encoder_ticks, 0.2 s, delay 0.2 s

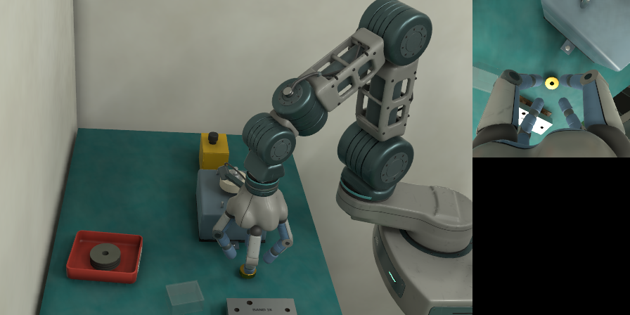R joints 16 -41 0 132 0 48 -146, 466 70 58, 0 -1 -100, -99 15 0, 51, tips 0 -35 157, 35 0 157, 0 35 158, -35 0 157. Torso joints 561. Base. Camera 681 956 870, -15 -82 -55, -99 11 11
2228,1578,2050,3549,2053,2596,386,51,0,-35,157,35,0,157,0,35,158,-35,0,157,561,0,0,2048

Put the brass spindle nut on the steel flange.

2230,1577,2052,3558,2053,2582,388,51,0,-35,157,35,0,157,0,35,158,-35,0,157,561,0,0,2048
